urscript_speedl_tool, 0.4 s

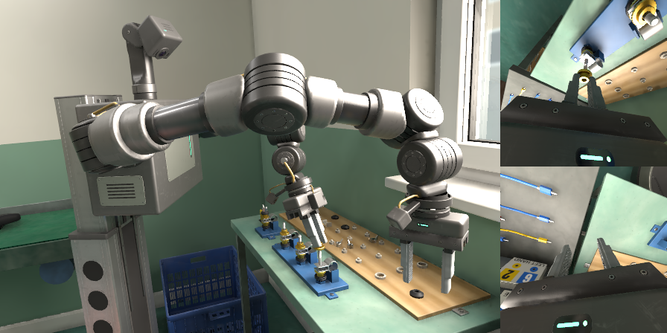R 282 323 546, 0 100 -1, -74 0 67, 50. L 143 343 785, 27 93 -25, 68 0 74, 17. Base. Camera 455, -1 19 98, 100 7 0

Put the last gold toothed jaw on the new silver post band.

speedl(in_tool([0.000, 0.000, 0.000, 0.00, 0.00, 0.00]), a=5) # right
rq_move(140) # right
speedl(in_tool([0.002, 0.001, 0.011, -0.02, -0.02, -0.01]), a=5) # left
rq_move(254) # left
set_base([0.000, 0.000, 0.000])
